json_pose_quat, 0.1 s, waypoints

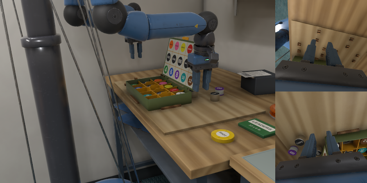R 392 -168 91, 0 11 -99, -100 -1 0, 29. L 309 325 136, 0 0 -100, 100 6 0, 29. Base. Camera -80 -958 376, 27 91 -31, 95 -31 -6
{"right": {"position": [0.392, -0.168, 0.091], "rotation": [0.041, -0.708, 0.704, 0.041], "gripper": 0.029}, "left": {"position": [0.309, 0.325, 0.136], "rotation": [0.000, 0.686, 0.728, 0.000], "gripper": 0.029}, "base": [0.000, 0.000, 0.000]}

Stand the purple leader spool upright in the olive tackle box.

{"right": {"position": [0.419, -0.176, 0.091], "rotation": [0.039, -0.708, 0.704, 0.037]}, "left": {"position": [0.309, 0.324, 0.136], "rotation": [0.002, 0.685, 0.728, -0.002]}}
